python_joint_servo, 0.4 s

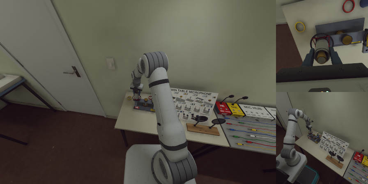R joints -16 45 93 0 42 31, 625 166 175, 1 0 -100, -25 -97 0, 41. Torso joints 597. Base. Camera 4 151 849, 69 0 -72, 1 -100 0
arm.servo_j([-0.287, 0.779, 1.616, -0.005, 0.739, 0.543])
arm.gripper.move(0.041)
torso.move(0.597)
base.move(0.000, 0.000, 0.000)

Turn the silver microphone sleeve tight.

arm.servo_j([-0.285, 0.781, 1.614, 0.002, 0.741, 1.544])
arm.gripper.move(0.037)
